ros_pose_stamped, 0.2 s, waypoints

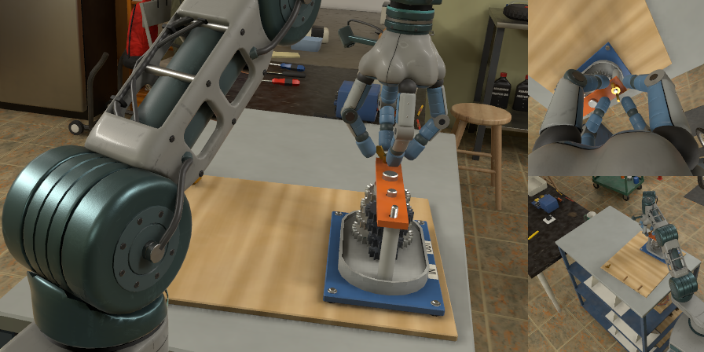R 618 -305 140, 0 1 -100, 11 -99 -1, 37, tips 0 -28 157, 29 0 157, 0 27 157, -29 0 157. Base. Camera -221 -210 436, 92 8 -39, 11 -99 5
pose: {position: {x: 0.6182, y: -0.3050, z: 0.1405}, orientation: {x: -0.998, y: -0.055, z: 0.001, w: 0.003}}
gripper: {position: 0.0367}
thumb: {thumb_x: 0.0000, thumb_y: -0.0284, thumb_z: 0.1568}
index: {index_x: 0.0288, index_y: 0.0000, index_z: 0.1574}
middle: {middle_x: 0.0000, middle_y: 0.0273, middle_z: 0.1568}
ring: {ring_x: -0.0285, ring_y: 0.0000, ring_z: 0.1572}
base: {forward: 0.0000, left: 0.0000, turn_left: 0.000}

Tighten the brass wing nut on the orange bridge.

pose: {position: {x: 0.6182, y: -0.3051, z: 0.1459}, orientation: {x: -0.999, y: -0.051, z: 0.000, w: -0.002}}
gripper: {position: 0.0682}
thumb: {thumb_x: 0.0000, thumb_y: -0.0438, thumb_z: 0.1551}
index: {index_x: 0.0384, index_y: 0.0000, index_z: 0.1572}
middle: {middle_x: 0.0000, middle_y: 0.0425, middle_z: 0.1557}
ring: {ring_x: -0.0391, ring_y: 0.0000, ring_z: 0.1570}
base: {forward: -0.0001, left: 0.0000, turn_left: 0.000}
